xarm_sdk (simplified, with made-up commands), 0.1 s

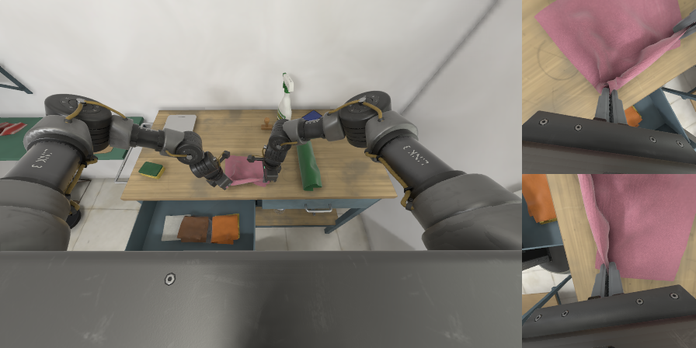R 510 -20 875, -2 17 -98, 99 11 0, 3. L 485 150 888, 18 -20 -96, -72 -70 1, 3. Base. Head 0 59. Camera 118 0 1573, 52 0 -86, 0 -100 0
right.set_servo_cartesian([509.7, -20.2, 875.0, 180.0, -10.0, 96.3])
right.set_gripper_position(21)
left.set_servo_cartesian([485.2, 149.5, 887.9, 179.3, -15.7, -45.6])
left.set_gripper_position(22)
base.move(0.0, 0.0, 0.0)
head.move(-0.1, 58.9)

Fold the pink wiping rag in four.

right.set_servo_cartesian([504.6, -20.0, 874.9, 180.0, -10.0, 96.3])
right.set_gripper_position(20)
left.set_servo_cartesian([485.2, 149.7, 887.9, 179.3, -15.7, -45.7])
left.set_gripper_position(0)
